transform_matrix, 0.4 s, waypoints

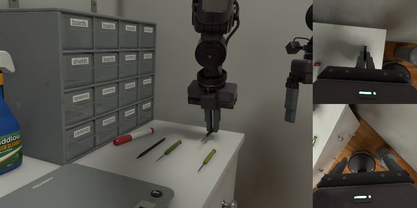R 505 -100 98, 0 0 -100, 0 -100 0, 110. L 665 50 35, 24 -24 -94, -71 -71 0, 7. Camera 39 433 247, 92 -33 -21, -33 -94 3
right matrix: 1.000 0.000 -0.002 0.505 0.000 -1.000 -0.001 -0.100 -0.002 0.001 -1.000 0.098; gripper: 0.110
left matrix: 0.667 -0.706 0.241 0.665 -0.664 -0.709 -0.237 0.050 0.338 -0.002 -0.941 0.035; gripper: 0.007

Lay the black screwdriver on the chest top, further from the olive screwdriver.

right matrix: 1.000 0.000 -0.001 0.505 0.000 -1.000 -0.001 -0.100 -0.001 0.001 -1.000 0.098
left matrix: 0.666 -0.706 0.241 0.667 -0.665 -0.709 -0.237 0.050 0.337 -0.002 -0.941 0.016; gripper: 0.000
